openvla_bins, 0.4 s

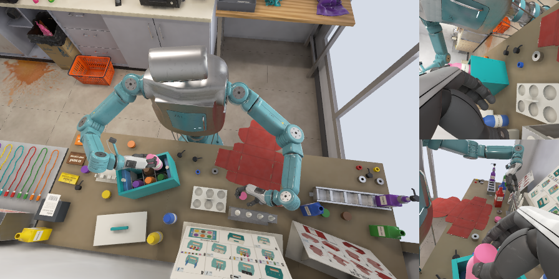R -286 85 921, 25 -13 96, 92 35 -19, 29, tips 14 26 124, 21 70 125, 3 70 125. L 162 281 903, -39 64 66, 73 66 -21, 43, tips 15 -18 125, 21 -76 126, 4 -75 125. Base. Camera 1205, -1 -38 -93

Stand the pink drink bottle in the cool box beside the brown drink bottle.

127 140 163 128 128 128 39 128 128 128 128 128 128 128 128 128 128 128 128 128 128 128 112 128 128 128 128 128 128 128 128 128 128 128 128
